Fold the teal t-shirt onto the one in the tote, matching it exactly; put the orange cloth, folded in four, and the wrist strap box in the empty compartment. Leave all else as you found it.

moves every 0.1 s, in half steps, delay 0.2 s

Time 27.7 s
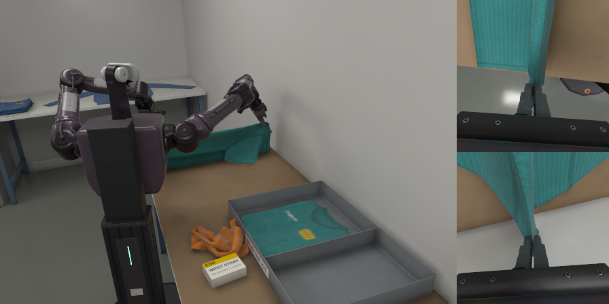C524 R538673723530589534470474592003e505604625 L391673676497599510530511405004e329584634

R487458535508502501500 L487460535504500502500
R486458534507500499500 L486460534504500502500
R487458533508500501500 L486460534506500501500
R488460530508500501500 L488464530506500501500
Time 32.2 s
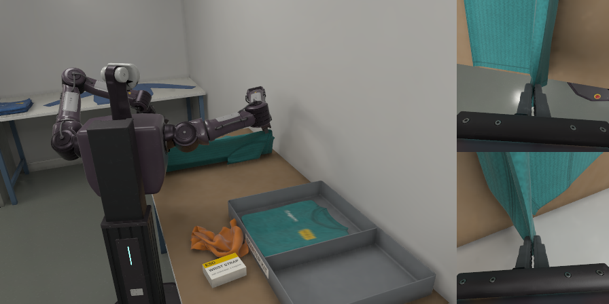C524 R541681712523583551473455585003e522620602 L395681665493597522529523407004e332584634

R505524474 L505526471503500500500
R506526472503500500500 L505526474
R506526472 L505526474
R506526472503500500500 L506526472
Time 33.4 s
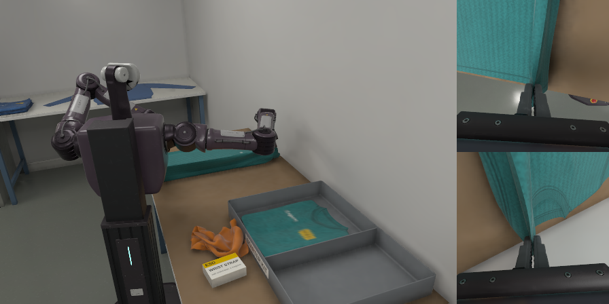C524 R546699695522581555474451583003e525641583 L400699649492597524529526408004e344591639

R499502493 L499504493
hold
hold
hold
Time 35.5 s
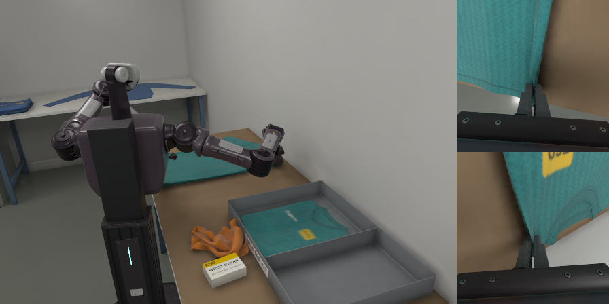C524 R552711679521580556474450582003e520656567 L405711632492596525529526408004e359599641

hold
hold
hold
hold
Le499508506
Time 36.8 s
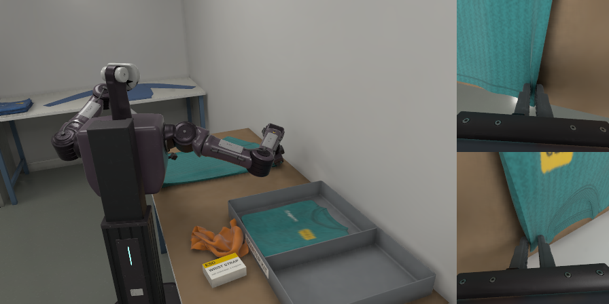C524 R552711678522581555474451583022e520655567 L405711632492596525529526408016e357604643

R498496497 L499498498
R499494493500500500500 L499496496
R499492493 L499496493
Le496514505
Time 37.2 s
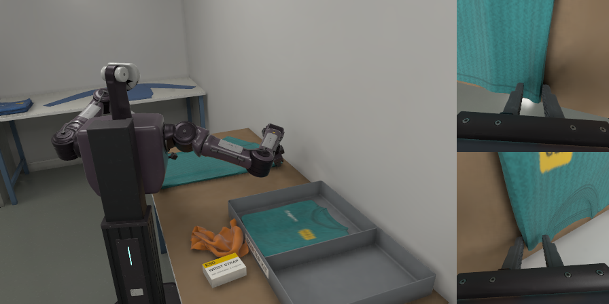C524 R552710678522580555474450583030e520655567 L406711632492597525530526408030e355609646

Le491534512
R499498498500500500504 L497498500500500500504e493534511
R499494496 L499496498e500508503
R501492492500500500506 L499494496500500500506e505490496
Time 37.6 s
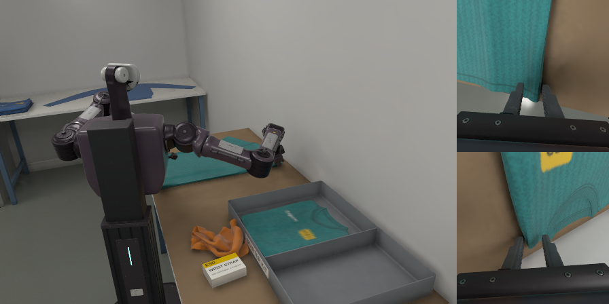C524 R552710678522580555474450583030e520656566 L406710631492597525530526408030e355613647

R501490489 L499494493
R501490492 L499496496
R498492497
hold
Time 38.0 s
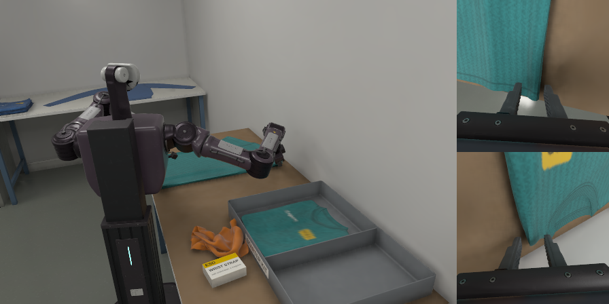C524 R553708676522581555474450583036e519656566 L406710631492597525530526408036e355613647

hold
hold
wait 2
R498488491500500500504 L498498497502500499505
R496478485e499496493
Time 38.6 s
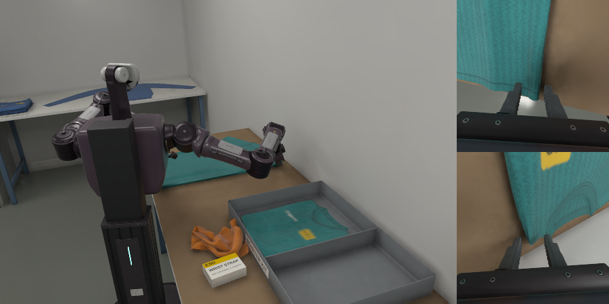C524 R553708676522581555474450583036e519656566 L406709631492597525530526408036e354613647

hold
R496492495 L499498498
R499498498
hold
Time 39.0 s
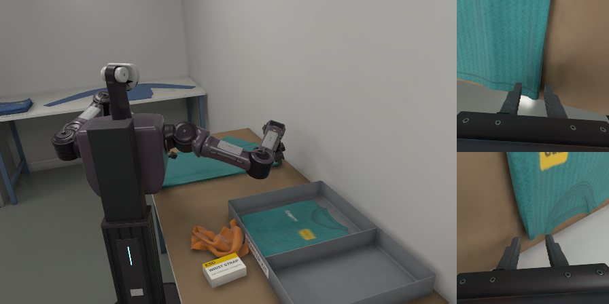C524 R552705675522581555474450583040e519656564 L406709630492596525530526408039e354613647

hold
hold
R496488498500500500512 L497490500497500500511e490488500
R495478496 L497480500492502499500e480476498
R495466496 L497470502486502495500e468466495
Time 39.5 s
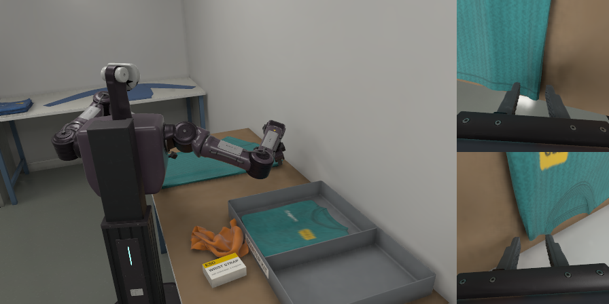C524 R552705675522581555474450583040e519656564 L406709631492596525530526408041e354613647

R495460496 L496462505484500495500e458456492
R492452499499500498500 L495454509484500495500e455446484
R490450503498500497500 L493450513485500494500e456442479
R488448514496500495500 L492446522489500496500e457454480
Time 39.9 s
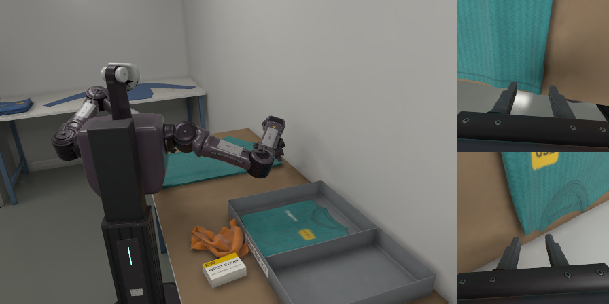C524 R552699674522581555474450583040e519655565 L406703632495599516530517406052e347605646

R484448528492502493500 L489444529492500499500e461470485
R478450543489502493500 L489444534493500498500e464470483
R473452556491502492500 L488444540493500498500e470458475
R471458563492502493500 L486450544493500498500e476464476
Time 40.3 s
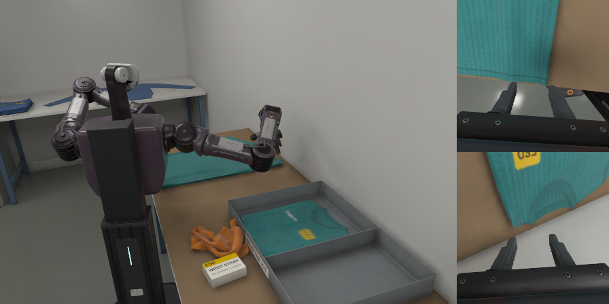C524 R549688678525582552473454585052e522650571 L404692636497600507530508405052e337595642

R471462563492502493500 L487456545494500499500
R471468563491502492500 L486466547496500498500
R469476562489502493500 L485476549496500498500
R469482557485502491500 L483484554
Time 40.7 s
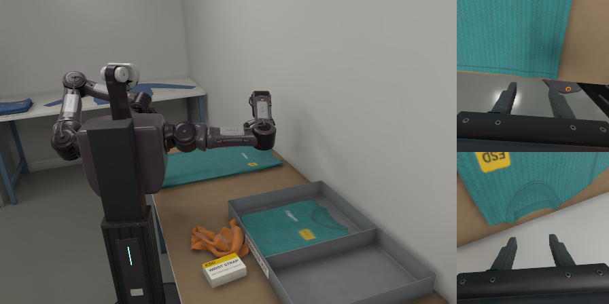C524 R543679692530584546472462588052e525634588 L402681646499600502530502405052e331588637

R471484553483500488500 L484488558
R471486553483500488500e455460598 L484490564
R468490553483502488500e448480599 L485490565
R466496547484502489500e443480590 L485494559
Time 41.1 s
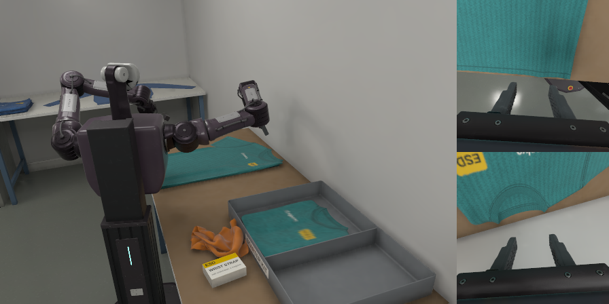C524 R537675705537586536470474592052e519617607 L399677659500600500530500405052e329587636

R471494541488500491500e444476574 L487496551
R479494529491500495500e449478558 L489498539
R485494519494500495500 L492496526
R492494509 L496498511
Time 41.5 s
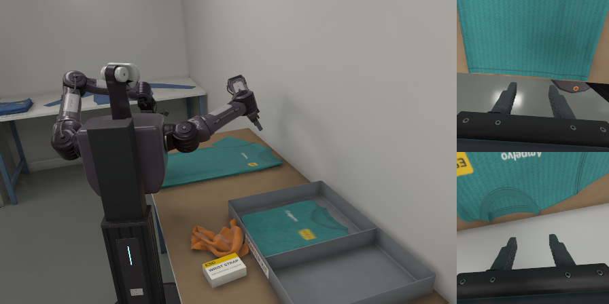C524 R531674717543586526470487594052e508612626 L396675673500600500530500405052e331587637

L498498501
hold
R498498497
hold
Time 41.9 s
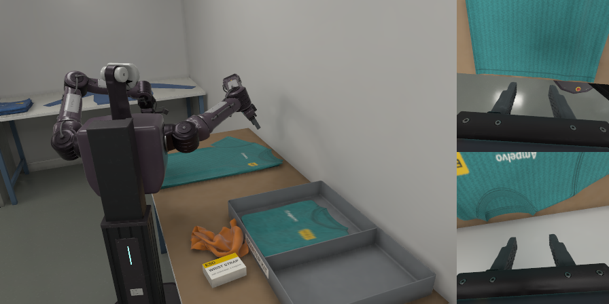C524 R529674720545586523470491595052e503610631 L395675677500600500530500405052e332587637

hold
hold
R498498497
hold
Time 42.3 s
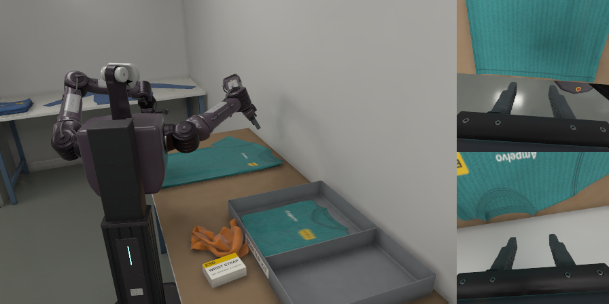C524 R529674720545586523470491595052e503610631 L395675677500600500530500405052e332587637

hold
B503501506
B510503519
B519507536
B526510550
B530511556
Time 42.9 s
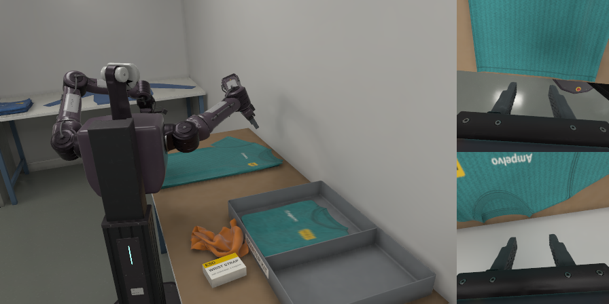C524 R525674724544586524467490594052e501610635 L392675677499600501532501405052e330587637

B529510553
L502496493500500500500 B523508543
B512505525
hold
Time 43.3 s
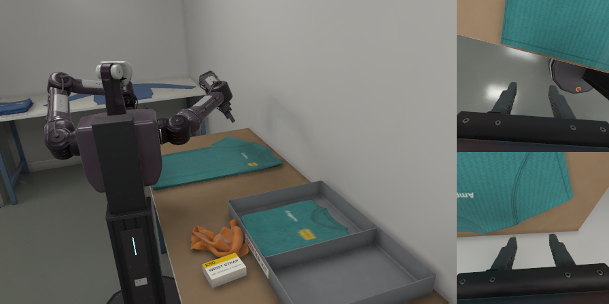C524 R490674756541586531452491588052e482610663 L367676689500600500547500412052e313588638

hold
hold
hold
L492504503
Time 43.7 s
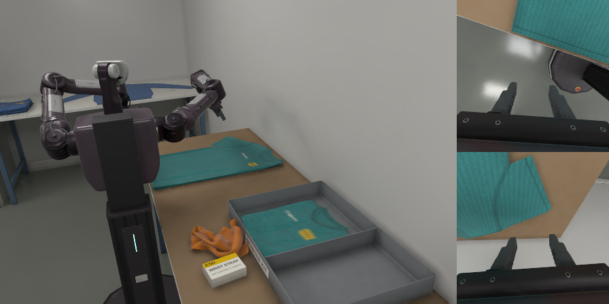C524 R482674762539586533449490585052e477610669 L361675689500600500551500414052e309587637

R493498501
hold
hold
hold
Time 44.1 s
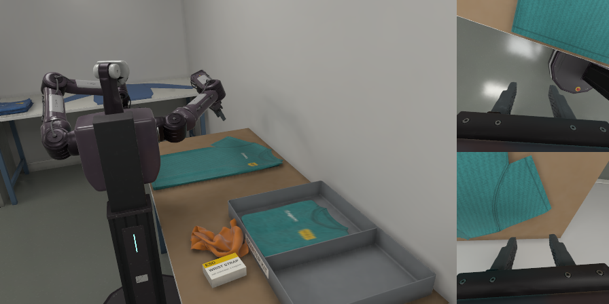C524 R481674763539586533449491585052e476610670 L360676690500600500551500414052e309588637

hold
R498502497 L497504500
R498514497e494518505 L498516497e505520504
R499530496e492536506 L499530496e504536502
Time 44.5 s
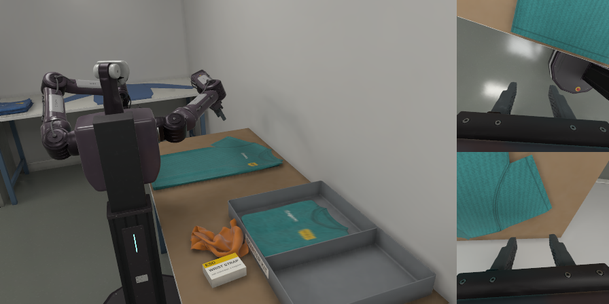C524 R481674762539586533449491585052e476610670 L361675690500600500551500414052e309588637

R500536497e492542506 L499536496e504542502
R499530498e494536505 L499532498e504536502
R498518497e494524505 L499520498e505524504
hold
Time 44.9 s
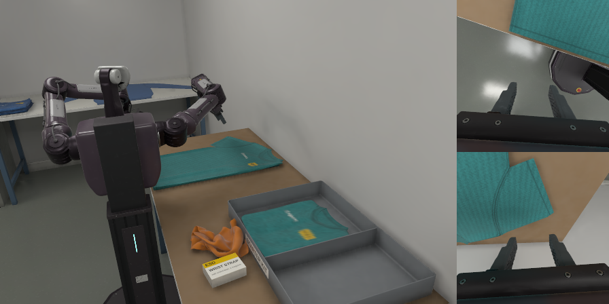C524 R481680762539586533449491585052e476616670 L361681690500600500551500414052e309594637

hold
hold
hold
hold
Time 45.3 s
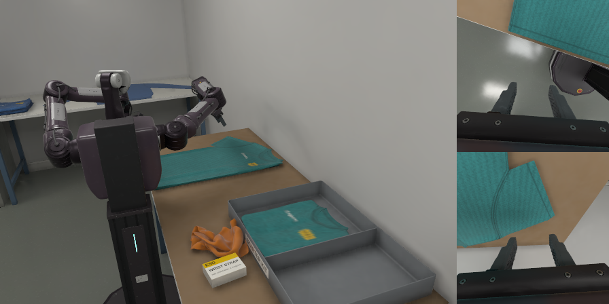C524 R481683762539586533449491585052e476619670 L361684690500600500551500414052e309596637

R502498496499496498500 L500500497
R507498492495490496500 L503498498
R510498490492486496500e493488501 L506498498502502499500
R513498487488482494500e490480497 L509500498
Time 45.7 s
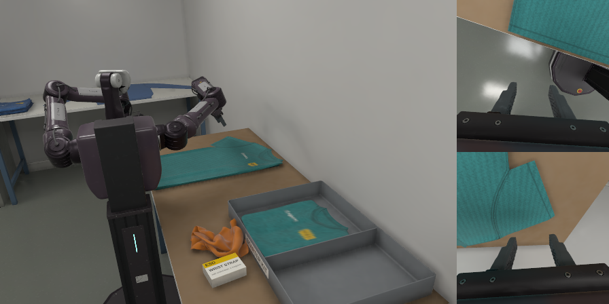C524 R481683762539586533448491585052e477619669 L361684690500600500551500414052e309596637

R515496486487476493500e493482498 L510500500500502497500
R519498485484472492500e495484496 L512500499500504497500
R522500483483470491500e496486498 L513502497
R521500484483472491500e493486498 L514502499502502499500
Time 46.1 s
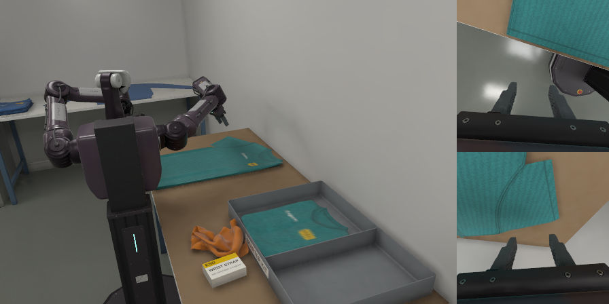C524 R484683760538587531436501577052e477616668 L363684690501600500550500413052e310597638

R521500484483472491500e490486500 L513502500500504497500
R519498485484470492500e487480500 L512502499500504497500
R521500484483470491500e487484500 L512504499
R521500484483472491500e490492503 L512504499502502499500
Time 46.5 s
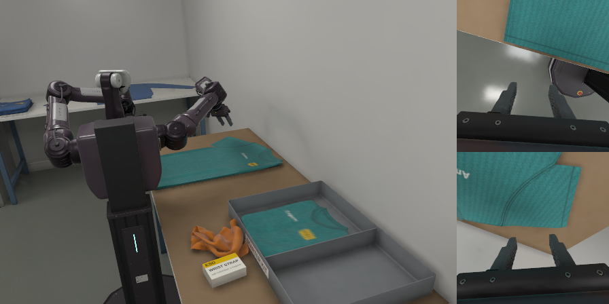C524 R489684758537589527421515560052e477612666 L366685691502600501547500412052e311597638

R521500484484472492500 L513504500500504497500
R522500486484472492500 L512504499500504497500
R522502486483472491500 L510504500502502499500
R519500485483472491500 L510504500503502498500
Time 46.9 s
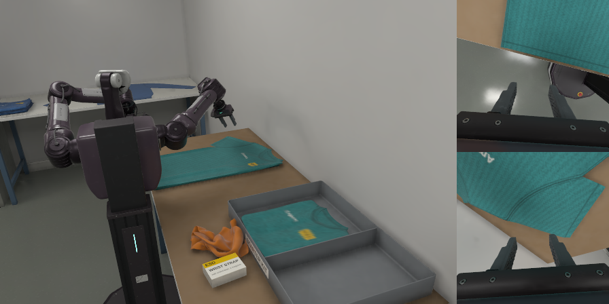C524 R494684755537590524411527537052e476609665 L369686691503600501545499411052e312598639

R519500485483470491500 L510504500502504496500
R519500485483470491500 L509504498
R520502487483472491500 L512506499502502499500
R520502487484472492500 L512506499502504499500
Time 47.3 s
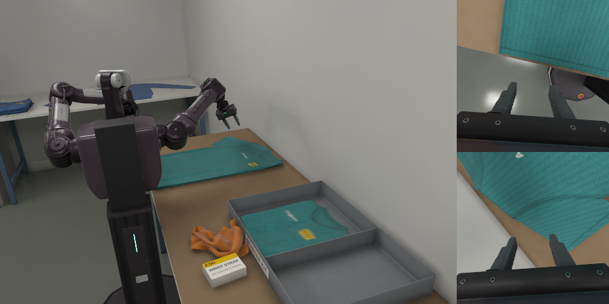C524 R499685752538590520408536512052e476608665 L372687691505600502543499410052e313599640

R522502486484472492500 L509506498
R521502484483472491500 L509506498500502497500
R519502485483472491500 L509506498500504497500
R519502488483470491500 L509504498
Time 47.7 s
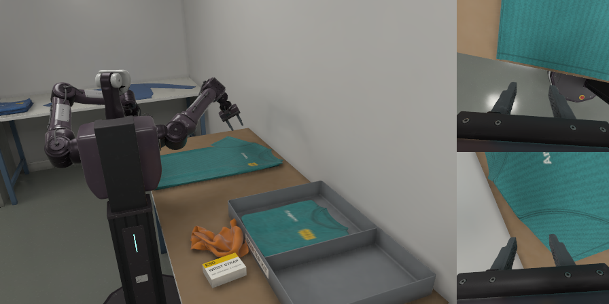C524 R504686750540590517410542487052e476607665 L374689692506600502541500409052e314600641

R520502490484470492500 L509506498502502499500
R519502488484470492500e501508504 L509506498502502499500
R520502487484470492500 L509506498500502497500
R519504488485470494500 L509506498500502497500
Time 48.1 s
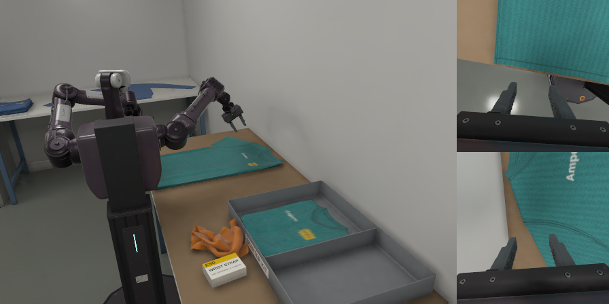C524 R509687748542590514419544461052e475607665 L377690692508600502539499408052e315601642

R519506488486470495500 L507508499502502499500
R519508488486470495500 L507508499502502499500
R519510488486470495500 L508508497502502499500
R519510488485470494500 L506510498502502499500
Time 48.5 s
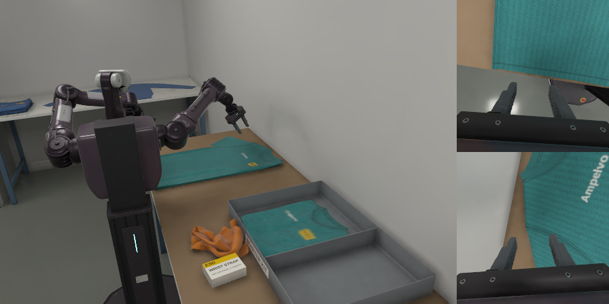C524 R513689746543589514433542438052e477607664 L379692692509600503538499407052e316602643

R517510489485468494500 L507512499502502499500
R515510491486468495500 L507512499502502499500
R519512488485470497500 L506510498500504497500
R520512490484470495500 L506510498
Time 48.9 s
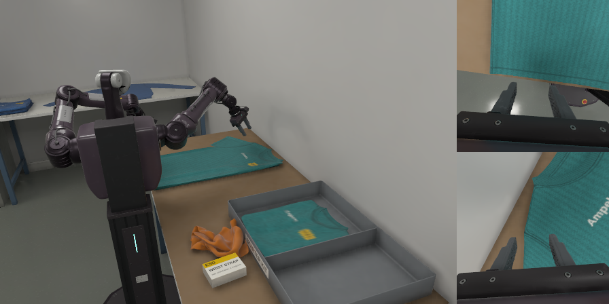C524 R517691744543589514452536420052e478607663 L381694693510599503536500407052e317604644

R518514491485468494500 L506512498
R515514491486468495500 L506514498502502499500
R517516489486470495500 L506512498
R517516489486470495500 L506512498502502499500
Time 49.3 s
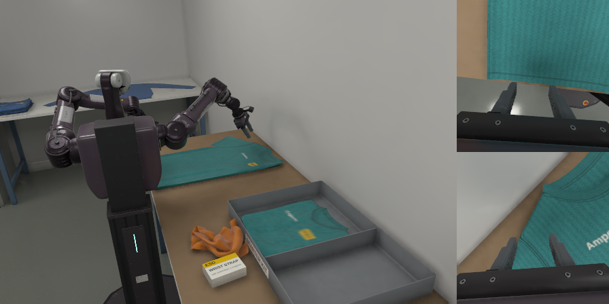C524 R522695743543589513474526407052e478607663 L383697693511599503534499406052e317605645

R517516489486470495500 L506514498
R517516492486468495500 L506514498502502499500
R518518491485468494500 L506514498502504499500
R517518489485470494500 L506514498
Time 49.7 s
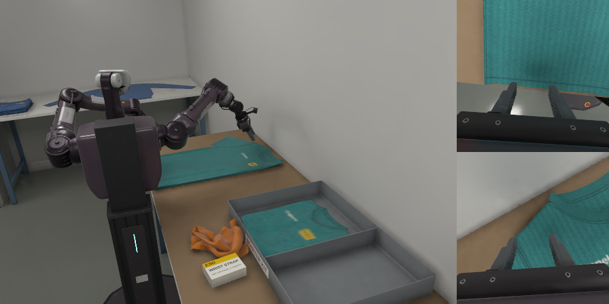C524 R526699741543589514498516401052e479608663 L384701693512599504533500406052e318607646

R514516492486474495500 L503514498
R511512494490478497500 L502510499500502497500
R508508494493482498500 L502506499
R505504494496488498500 L500504497
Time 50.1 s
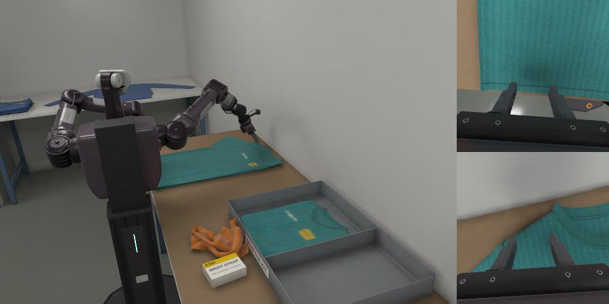C524 R530704740543589513521504402052e478609664 L386704693512599504531500405052e319609647

R502502496499494498500
hold
L499500498
hold
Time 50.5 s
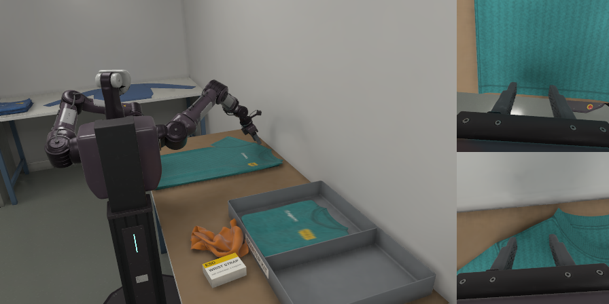C524 R531706739543589514531500405052e479610664 L386705693513599504530500405052e319610647

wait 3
R499496496
R502496496
R502496496
hold
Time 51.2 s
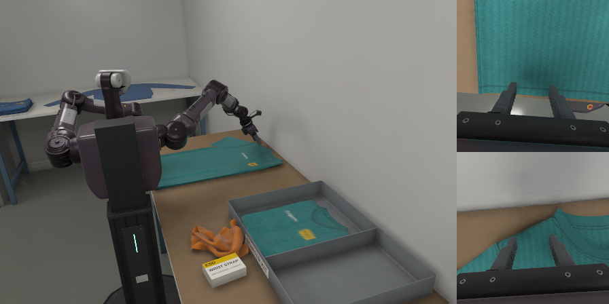C524 R531706739543589514530500405052e479610664 L386705693513599504531500405052e319610647

hold
R498506497 L499510496
R498516497 L499520496
R500522497 L499524496
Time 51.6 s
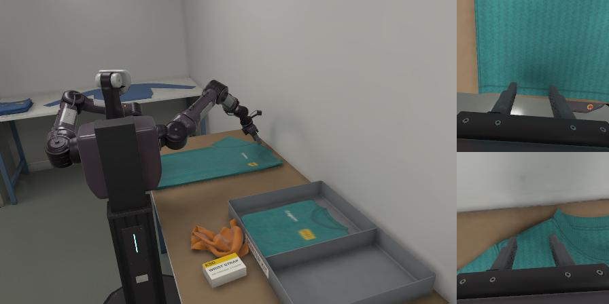C524 R532706739543589514530500405052e479610664 L386706693513599504531500405052e319610647

R500520497500500500500 L499524496
R499520496 L501524494
R498516497500500500500 L499522496
R498510497 L498512497
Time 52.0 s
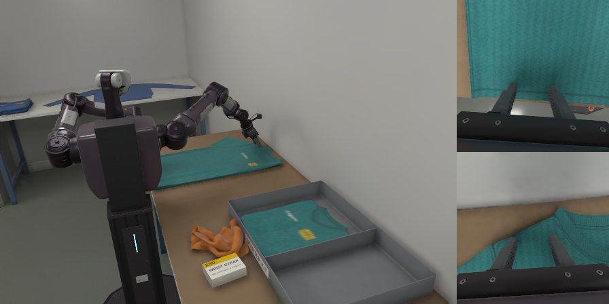C524 R532711739543589514530500405052e479612665 L386711693513599504531500405052e319613649

hold
hold
R499496496
hold
R500498497 L500500497
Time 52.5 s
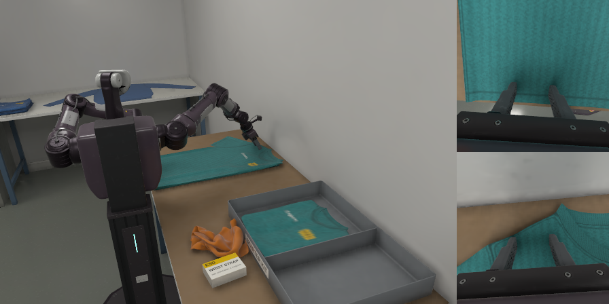C524 R532713739543589514530500405052e479614666 L386714692513599504531500405052e319615649

R500500497 L500502497
L499504498
R499500498 L499502498
R500500497 L499502498
R500500497
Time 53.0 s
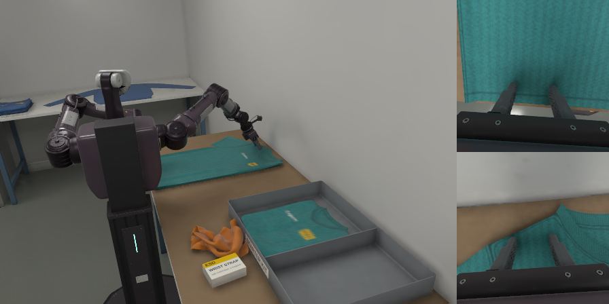C524 R532713739543589514530500405052e479614666 L386714692513599504531500405052e320615650

R502502499
L499504498
R500502497
hold
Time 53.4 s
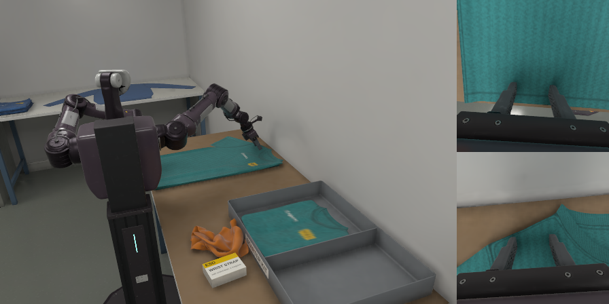C524 R532714739543589514530500405052e479615666 L386714692513599504530500405052e320615650

R502504499
R502504499500500500490 L499502498500500500490
L499504498500500500490
R500502497 L499504498500500500490
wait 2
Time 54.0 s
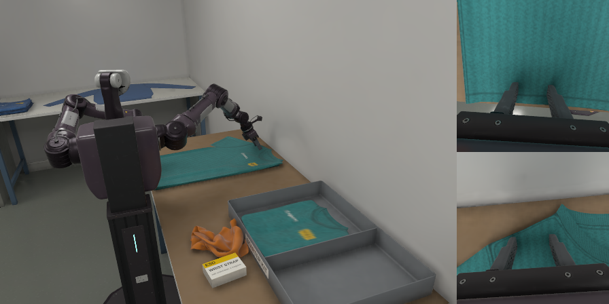C524 R532714739543589514530500405052e479615666 L386715692513599504530500405043e320615650

R500502497
R500502497500500500490 L499502498500500500490
R500502497500500500490 L499502498500500500490
hold
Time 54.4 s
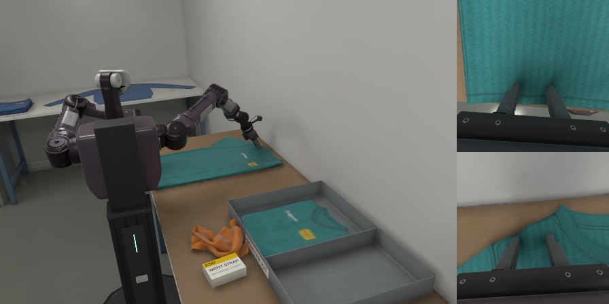C524 R532714740543589514530500405036e479615666 L386715692513599504530500405036e320615650

L500504497
R500502497500500500490 L500504497500500500490
R500502497500500500490 L499502498500500500490
L499502498500500500503
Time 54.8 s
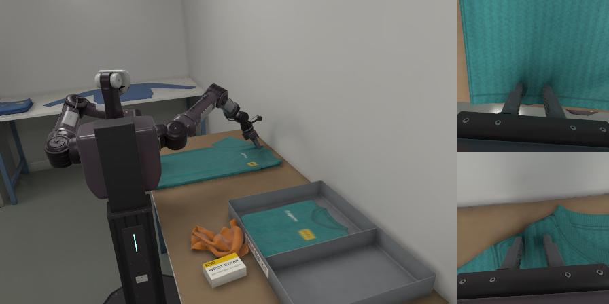C524 R532714740543589514531500405026e479615666 L386715692513599504530500405026e320615650

L499504498
R502504496500500500490 L499504498500500500492
R500502497500500500490 L498504497500500500490
R499502496500500500503 L498504497500500500490
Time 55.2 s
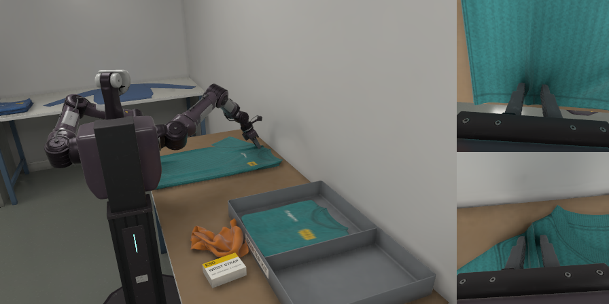C524 R532714740543589514531500405017e479615666 L387715693513599504530500405026e320615650

L499502498500500500490
R500504497
L498504497500500500491
R499502496498500501494
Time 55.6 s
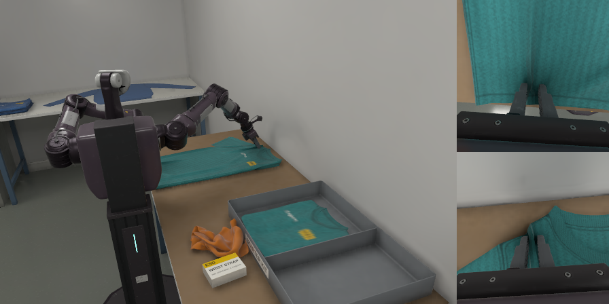C524 R532714740543589514531500405014e479615666 L387714693513599504530500405017e320615650

hold
R500504497
hold
hold
